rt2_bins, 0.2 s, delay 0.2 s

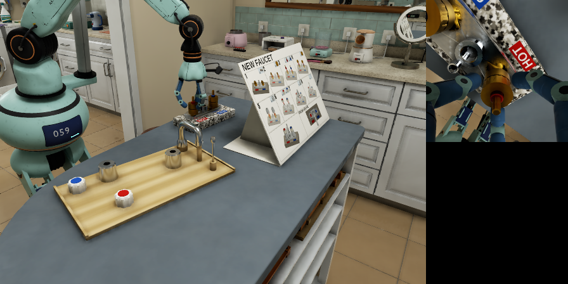R 440 286 919, -1 0 -100, 29 -96 0, 41, tips 0 -29 146, 25 13 146, -24 15 147. Camera 1140 -494 1292, -55 70 -45, 79 62 0

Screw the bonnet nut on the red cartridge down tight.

0 128 128 128 128 128 152 177 128 128 128 129 129 128 128 128 128
